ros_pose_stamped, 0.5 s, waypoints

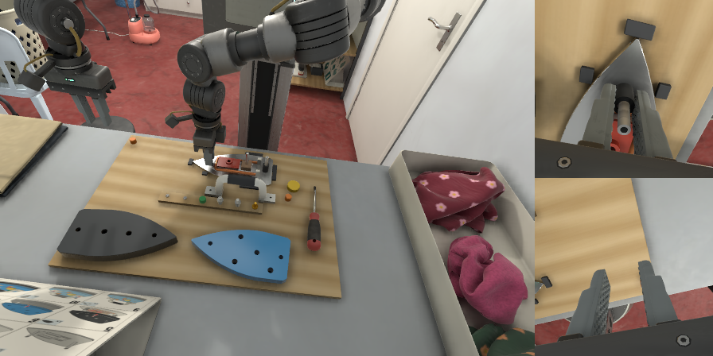R 510 -300 964, 0 0 -100, 5 -100 0, 28. L 429 -74 821, 0 0 -100, -100 -10 0, 17. Camera 937 119 1367, -66 -3 -75, -17 98 11
right_pose: {position: {x: 0.5100, y: -0.2998, z: 0.9639}, orientation: {x: -1.000, y: -0.025, z: -0.001, w: 0.002}}
right_gripper: {position: 0.0278}
left_pose: {position: {x: 0.4294, y: -0.0736, z: 0.8213}, orientation: {x: 0.741, y: -0.672, z: 0.000, w: 0.001}}
left_gripper: {position: 0.0168}

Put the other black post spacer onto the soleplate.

right_pose: {position: {x: 0.5100, y: -0.2997, z: 0.9639}, orientation: {x: -1.000, y: -0.025, z: -0.001, w: 0.002}}
left_pose: {position: {x: 0.4295, y: -0.0738, z: 0.8211}, orientation: {x: 0.741, y: -0.672, z: 0.000, w: 0.001}}
left_gripper: {position: 0.0318}
